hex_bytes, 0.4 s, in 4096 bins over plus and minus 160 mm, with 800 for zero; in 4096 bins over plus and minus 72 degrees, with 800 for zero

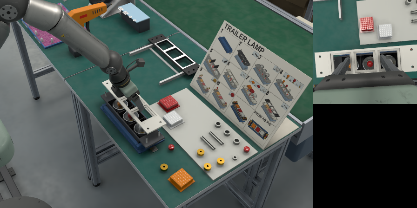R -76 987 1019, 29 94 20, 57 0 -82, 93. Base. Camera 1089, 1 70 71, 100 -1 0

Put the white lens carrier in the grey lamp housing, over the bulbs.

7168B9811800800800356800800800
